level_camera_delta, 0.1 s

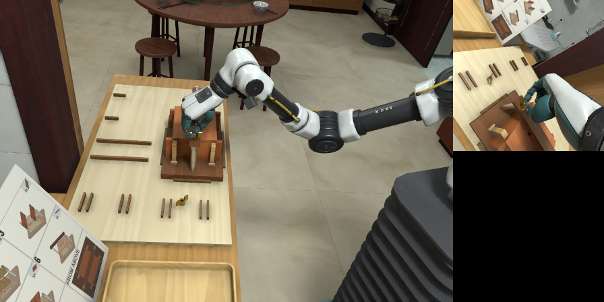R -23 608 811, -8 99 15, -90 -1 -43, 0, tips 8 39 121, 18 59 124, 6 44 68, -9 40 61, -21 40 55. Base. Camera 777, 7 63 77, 99 -10 0

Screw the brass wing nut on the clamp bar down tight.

R501501503502496499501t508500500i498496498m500500499r500500499l500500499 B500500500
